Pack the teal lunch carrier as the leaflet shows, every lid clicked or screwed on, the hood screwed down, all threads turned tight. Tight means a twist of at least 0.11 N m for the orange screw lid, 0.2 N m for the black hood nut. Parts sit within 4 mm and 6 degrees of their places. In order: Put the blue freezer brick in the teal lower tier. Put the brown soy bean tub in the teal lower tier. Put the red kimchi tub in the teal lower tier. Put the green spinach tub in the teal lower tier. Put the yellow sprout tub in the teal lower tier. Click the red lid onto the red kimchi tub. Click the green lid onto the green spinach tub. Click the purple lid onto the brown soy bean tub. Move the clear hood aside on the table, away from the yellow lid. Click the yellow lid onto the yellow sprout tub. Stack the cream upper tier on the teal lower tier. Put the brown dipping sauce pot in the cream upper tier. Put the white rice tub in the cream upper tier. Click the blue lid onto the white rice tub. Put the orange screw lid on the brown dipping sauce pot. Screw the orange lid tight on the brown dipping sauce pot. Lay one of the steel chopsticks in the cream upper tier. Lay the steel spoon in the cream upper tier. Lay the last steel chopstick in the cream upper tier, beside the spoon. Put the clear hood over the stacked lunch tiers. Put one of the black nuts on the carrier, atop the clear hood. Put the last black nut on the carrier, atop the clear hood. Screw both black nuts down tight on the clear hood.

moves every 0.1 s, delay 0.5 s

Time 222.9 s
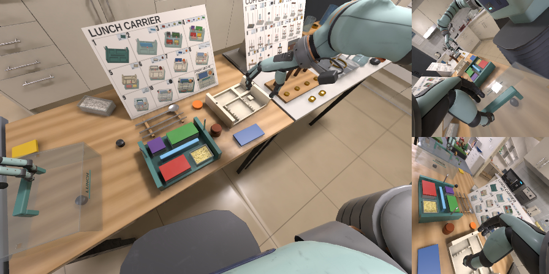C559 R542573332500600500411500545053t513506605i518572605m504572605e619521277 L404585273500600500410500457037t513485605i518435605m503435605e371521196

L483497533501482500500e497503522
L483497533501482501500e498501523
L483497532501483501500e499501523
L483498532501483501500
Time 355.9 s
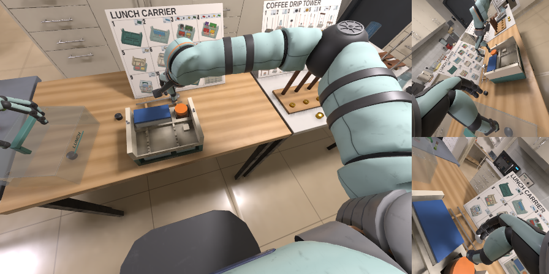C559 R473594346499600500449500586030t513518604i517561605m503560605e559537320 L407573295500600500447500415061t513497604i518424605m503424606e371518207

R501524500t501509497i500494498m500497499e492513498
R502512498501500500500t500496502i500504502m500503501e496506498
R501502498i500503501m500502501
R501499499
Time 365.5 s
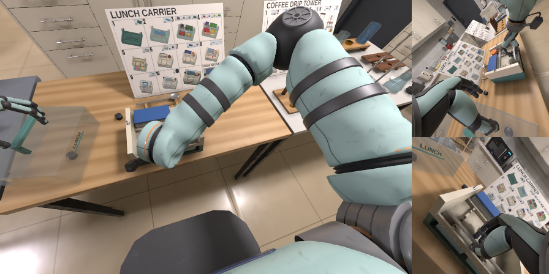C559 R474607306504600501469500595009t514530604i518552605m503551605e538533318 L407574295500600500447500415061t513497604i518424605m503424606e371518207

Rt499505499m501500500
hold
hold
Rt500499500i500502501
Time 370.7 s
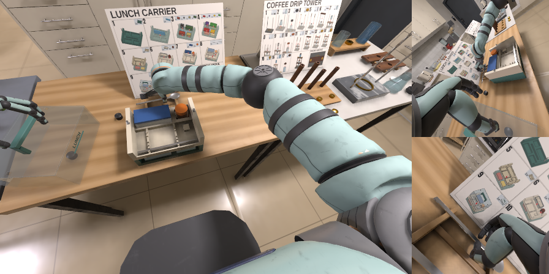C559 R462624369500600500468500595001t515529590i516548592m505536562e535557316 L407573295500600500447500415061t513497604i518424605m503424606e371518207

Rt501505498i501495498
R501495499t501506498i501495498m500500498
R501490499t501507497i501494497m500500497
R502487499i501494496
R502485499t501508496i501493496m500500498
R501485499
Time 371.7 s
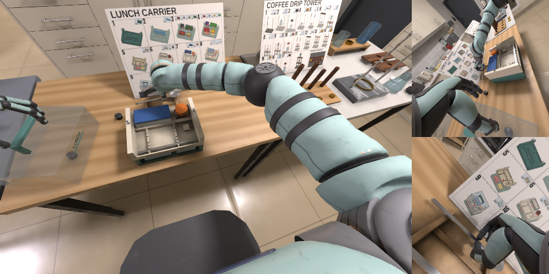C559 R462621369500600500468500595000t515529591i516545592m505537558e536556317 L407573295500600500447500415061t513497604i518424605m503424606e371518207

Rt501512494i501489493m500501498
R502498499
R502492499
R501483499
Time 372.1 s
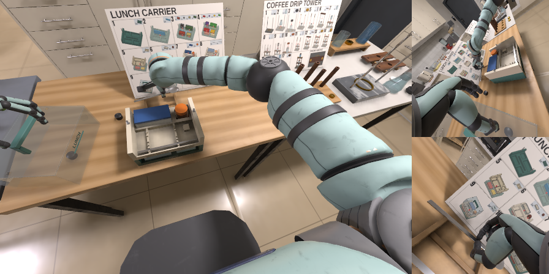C559 R462616369500600500468500595000t515529591i517545592m505537556e536553317 L407573295500600500447500415061t513497604i518424605m503424606e371518207

R502470498e503482502
R503460495501500500500
R506458484503501501500
R511463470505501502500
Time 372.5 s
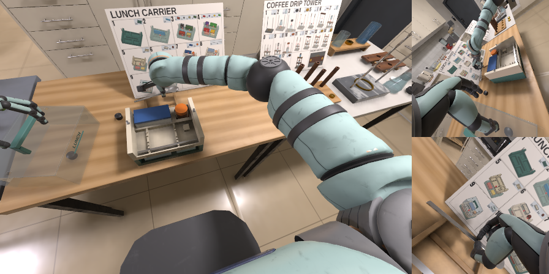C559 R462616369500600500468500595000t514530591i517545592m505537554e536553317 L407573295500600500447500415061t513497604i518424605m503424606e371518207

R515471460507501502500
R517478453508502503500
R517482450509502503500e517481499
R517484449509502502500e510481498
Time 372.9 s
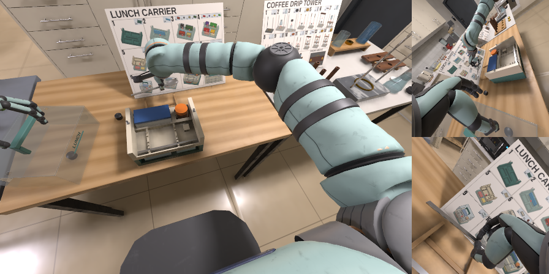C559 R463604369500600501468499595000t515530591i517545593m505538554e539546318 L407573295500600500447500415061t513497604i518424605m503424606e371518207

R517486449509502502500e504484498
R517489450508502502500e498486498 L501499499
R515502457507501502500
R511519467506501501500
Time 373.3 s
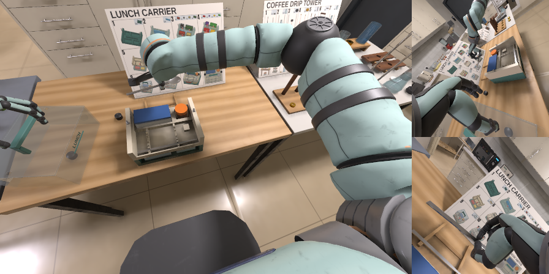C559 R468591353496599512470488595000t514530591i517545593m505538554e550536320 L407573295500600500447500416061t513497604i518424605m503424606e371518207

R507526480t503512493m500500499
R503524491
R502515497
hold
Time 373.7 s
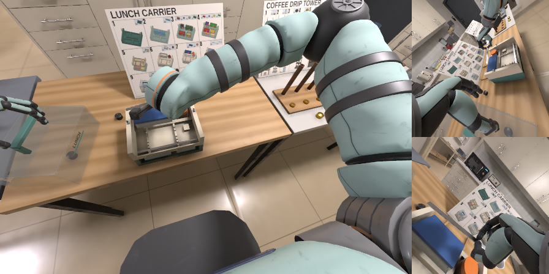C559 R474586331492596526474473593000t514530591i517545593m505538554e553528319 L407574295500600500447500415061t513497604i518424605m503424606e371518207

R501500499
R501499499
hold
hold
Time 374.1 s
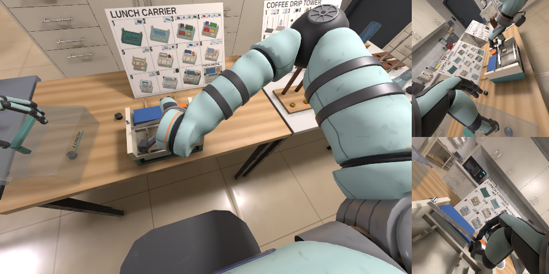C559 R477595322491595531475467591000t514530591i517545593m505538553e548533319 L407573295500600500447500415061t513497604i518424605m503424606e371518207

R501502498500502503500
R501507497499504506500
R501511497499504506500
R501514497499503504500
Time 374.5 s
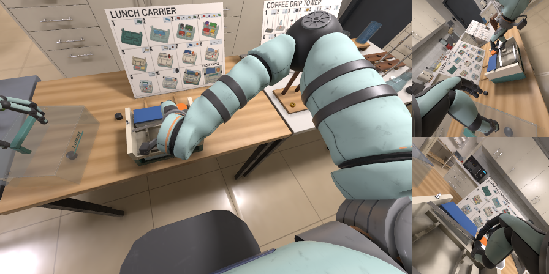C559 R477597322491595531475468591000t514530591i517545593m505538553e548534320 L407573295500600500447500415061t513497604i518424605m503424606e371518207

R501515498e500519500
R501514499e504523500
R502508499e504517500
R502502499
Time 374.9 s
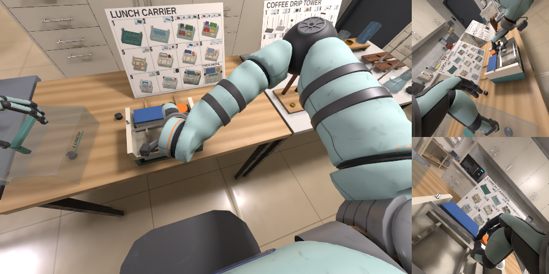C559 R477599322487594531480467592000t514530591i517545593m505538553e548537320 L407573295500600500447500415061t513497604i518424605m503424606e371518207

hold
hold
hold
R501500500500501500500
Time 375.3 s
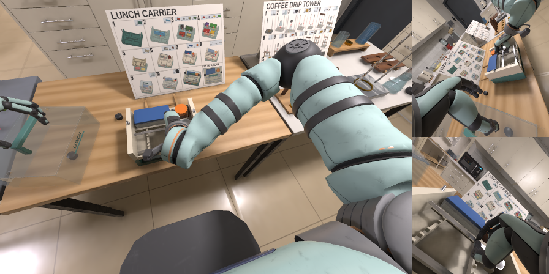C559 R477607322486594530482468593000t515530591i517545593m505538553e548545320 L407574295500600500447500415061t513497604i518424605m503424606e371518207

R501501500500502499500e499509499
R501501499500502498500e501513499
R501500499e502512499
R501501500e503511500
R501502500e504512500
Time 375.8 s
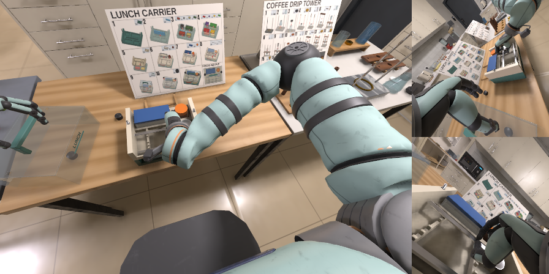C559 R477607322486594530483467593000t515530591i517545593m505538553e548547320 L407574295500600500447500415061t513497604i518424605m503424606e371518207

R501502499e504512499
R501502499t503509495i501491494e504511498
R501501499t501503499i500497498e504510498
Rt500499500i501500500e504510499
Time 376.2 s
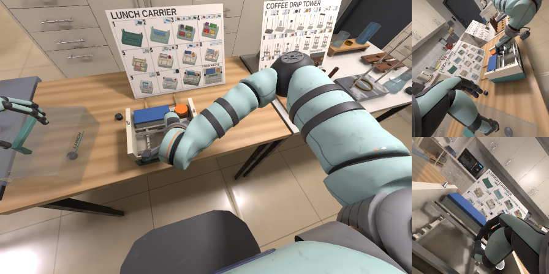C559 R477608322488595530484468593000t515530591i517545593m505538553e548551320 L407574295500600500447500415061t513497604i518424605m503424606e371518207

Rt500498500i501501500
R501499499t500497500i501502500
Rt500496500i500506500m500500502
Rt500496500i499507499m500500505
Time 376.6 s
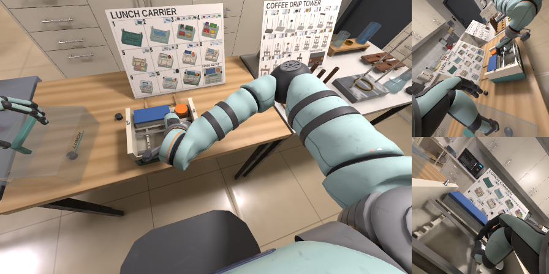C559 R477609322488595530484468593000t514530591i516546593m505538553e550556319 L407574295500600500447500415061t513497604i518424605m503424606e371518207

Rt500499500m500498506
Ri498503499m500499506
Ri499501500m500500505
hold
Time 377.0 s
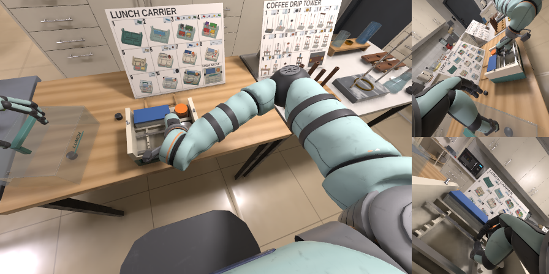C559 R477609322488595530484468593002t515528591i517547593m505538553e551558319 L407574295500600500447500415061t513497604i518424605m503424606e371518207

Re502504499
hold
R502498498e502505499
hold
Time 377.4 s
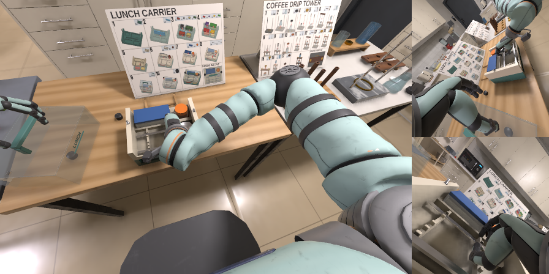C559 R477609322488595531484468593006t515526591i515553592m505536560e551558319 L407574295500600500447500415061t513497604i518424605m503424606e371518207

hold
R501498499
R501496498
R501494498
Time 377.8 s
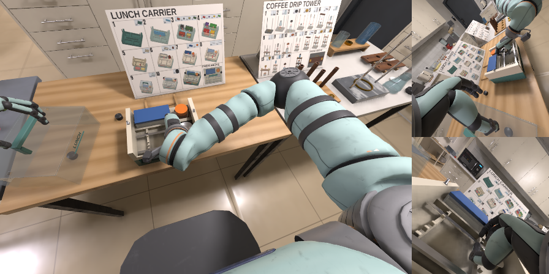C559 R477609322488595530484468593006t515526591i515553592m505537562e551559319 L407574295500600500447500415061t513497604i518424605m503424606e371518208

R502493498
R502493497
R501495498
R501497499
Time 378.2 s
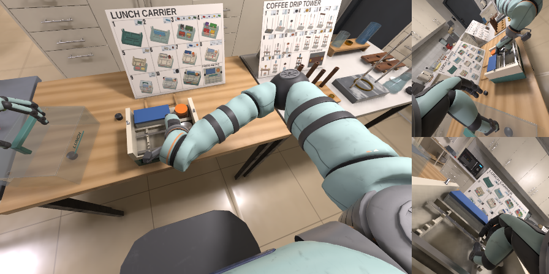C559 R477609321488595530484468593006t515526591i515553592m505537562e552560318 L407574295500600500447500415061t513497604i518424605m503424606e371518207

hold
hold
hold
R501492499
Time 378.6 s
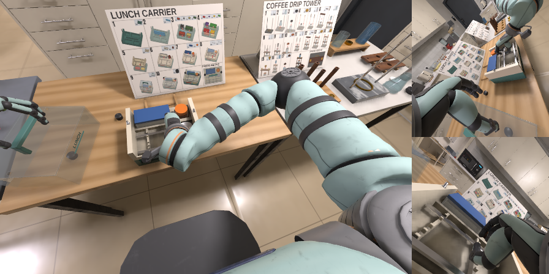C559 R477607321488594531484468593006t515526591i515553592m505537562e552560319 L407574295500600500447500415061t513497604i518424605m503424606e371518207

R501484499
R501481499
R501483499
R501489499
hold
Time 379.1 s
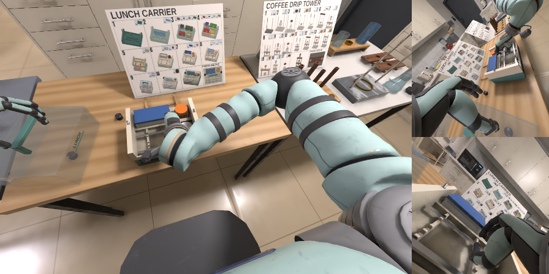C559 R477606321488595530484468593006t515526591i515553592m505537562e552559319 L407574295500600500447500415061t513497604i518424605m503424606e371518207

hold
hold
Rt500499501i499501502m500500501
Rt500493507i499508509m500500508
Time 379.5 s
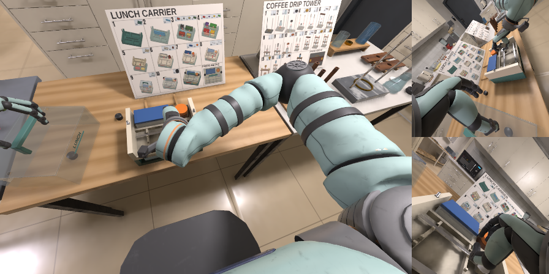C559 R477600321488595530484468593006t515526591i515553592m505537562e552556319 L407574295500600500447500415061t513497604i518424605m503424606e371518207

Rt500481513i499521513m499512529
Rt501470512i503530510m498531540
Rt499471505i504525503m499549532
Rt498482499i504512499m500537514
Rt498492498i502505498m500523501
Ri500502499m500511499
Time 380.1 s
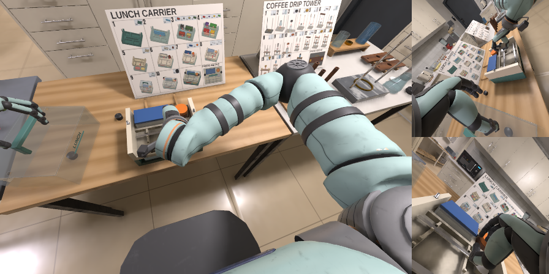C559 R477599321488595530484468593010t515524593i514556596m505536564e552555319 L407574295500600500447500415061t513497604i518424605m503424606e371518207

Rm500507500
Ri500501500
R501493499t500510501i500490501m500491500
R500485500t500516501i500484501m500488500
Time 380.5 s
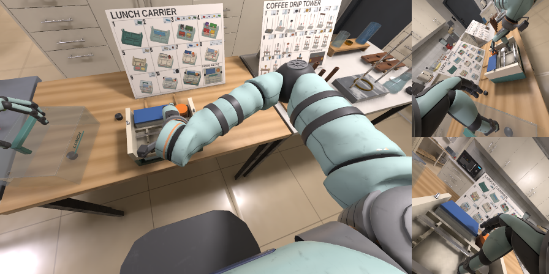C559 R477599321488595530484468593078t514493604i517587605m503579606e552555319 L407574295500600500447500415061t513497604i518424605m503424606e371518207

R497481508496499499500t500515501m500488500
R491482519491498497500t500513500i500489500m500488500
R486487527488496495500t500513500i500488500m500488500
R483494533485495494500t500513500i500487500m500488500
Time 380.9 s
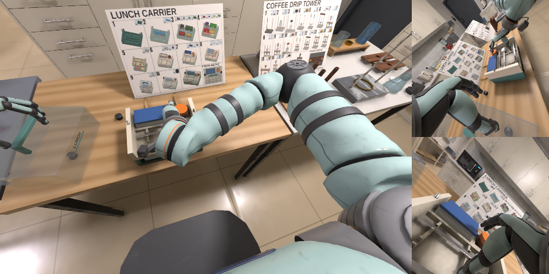C559 R477599321488595530484468593080t513489603i518589604m503590605e552555319 L407574295500600500447500415061t513497604i518424605m503424606e371518207

R481497536484495494500t500512500i500488500m500488500
R481498536484495495500t500510500i500489500m500488500
R482504535484495495500t500505500i500495500m500492500
R482514534485495495500t500503500i500496500m500495500
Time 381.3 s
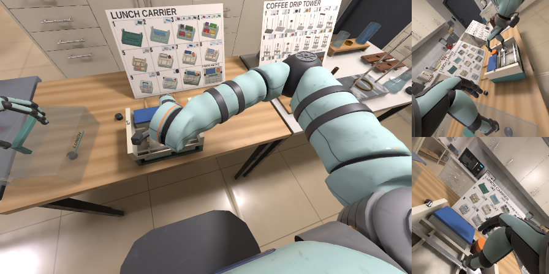C559 R475593325490597524482475595055t513506605i517573605m504575605e553550320 L407574295500600500447500415061t513497604i518424605m503424606e371518208

R486525527488496496500m500499500
R492536517493498498500t500507498i500494499m500498499
R497537507498499499500t500501500i500499500m500499500
R500529501t500507498i500496499m500497499
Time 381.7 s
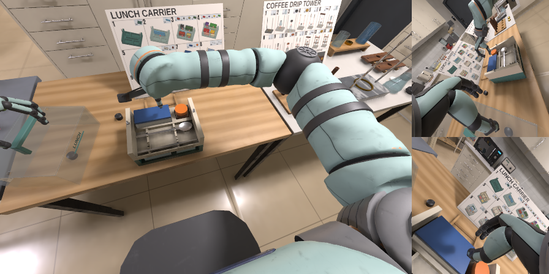C559 R467592340499600499474500597025t513521605i517557605m504560605e549549320 L407574295500600500447500415061t513497604i518424605m503424606e371518207

R502518499t500499500i500502500m500499500
R502507499
Rt500497501
hold
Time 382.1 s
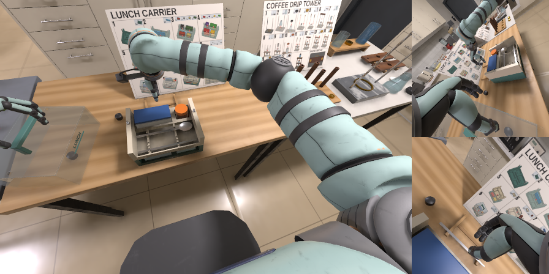C559 R461603351506598480469521593017t513524604i517553605m504555605e538555318 L407574295500600500447500415061t513497604i518424605m503424606e371518207

hold
hold
R501504499
R500510499
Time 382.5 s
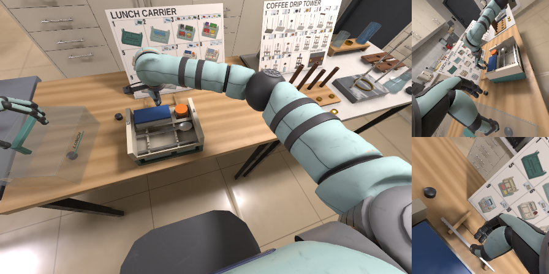C559 R461612352507598480469521593013t513527604i517552605m504553605e537560317 L407574295500600500447500415061t513497604i518424605m503424606e371518207

R500514499499499501500
R500516499t500503500i500499500m500498500
R501515499500500500500t500505500i500496500m500496500
R501512499
R501506499t500504500i500496500m500496500
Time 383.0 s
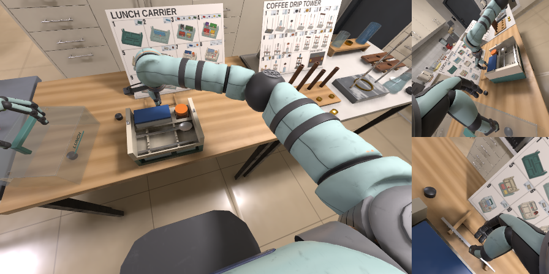C559 R461613352507598481469520593016t513525604i517553605m504554605e537561316 L407574295500600500447500415061t513497604i518424605m503424606e371518207

Rt500504500i500496500m500496500
Rt500504500i500496500m500496500
Rt500501500i500496500m500495500
Rt500503499i500499500m500500499
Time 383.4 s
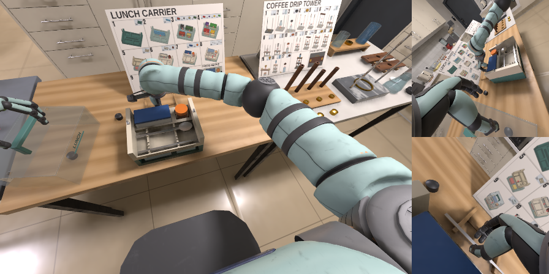C559 R460620352506598480468521592012t513527604i517552605m504552605e536564315 L407574295500600500447500415061t513497604i518424605m503424606e371518207

Rt500507497i500497498m500500499
Rt501512496i500495498m500499499
Ri500494497
R501497499t501509497m500496498
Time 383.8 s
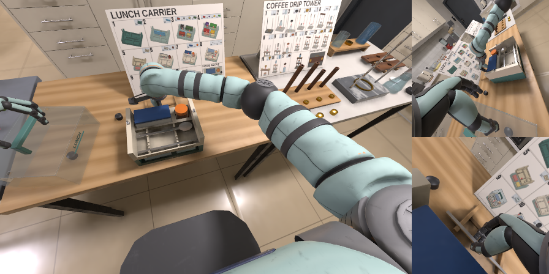C559 R460622352506598480468521592004t513531605i518548605m504548605e536565315 L407574295500600500447500415061t513497604i518424605m503424606e371518207

R501489499i499493497
R501479499
R502466499
R502455499e502475507
